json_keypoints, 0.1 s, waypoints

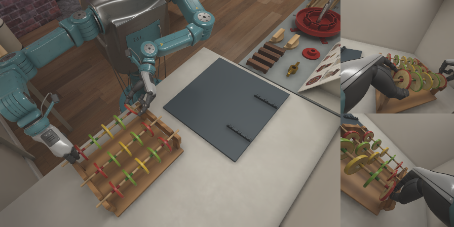R 557 -533 130, 0 0 -100, 99 12 0, 0, tips 16 36 125, 17 54 126, 6 45 67. L 524 -284 135, 11 -88 -45, -99 -12 0, 40, tips 15 -9 124, 15 -84 125, 7 -44 67. Base. Camera 979 -421 742, -47 30 -83, 62 78 -7
{"right": {"points": [556.9, -532.9, 250.0, 546.8, -533.9, 130.0, 566.7, -531.5, 129.9], "thumb": [15.6, 35.7, 124.6], "index": [16.7, 54.1, 125.7], "middle": [6.5, 44.5, 66.7]}, "left": {"points": [510.9, -177.6, 189.3, 494.5, -287.4, 134.7, 554.0, -279.9, 134.8], "thumb": [14.7, -8.9, 124.5], "index": [14.9, -83.9, 125.4], "middle": [6.6, -43.9, 66.6]}, "base": [0.0, 0.0, 0.000]}

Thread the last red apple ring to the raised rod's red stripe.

{"right": {"points": [556.5, -532.7, 229.6, 546.8, -533.9, 109.6, 566.8, -531.4, 109.7], "thumb": [16.0, 42.3, 122.6], "index": [17.1, 49.5, 123.8], "middle": [6.5, 44.5, 66.6]}, "left": {"points": [511.2, -185.5, 175.0, 501.4, -290.6, 113.4, 546.9, -284.9, 113.5], "thumb": [15.2, -13.9, 124.5], "index": [15.2, -78.8, 125.4], "middle": [6.6, -43.9, 67.0]}, "base": [-0.4, 0.4, 0.000]}
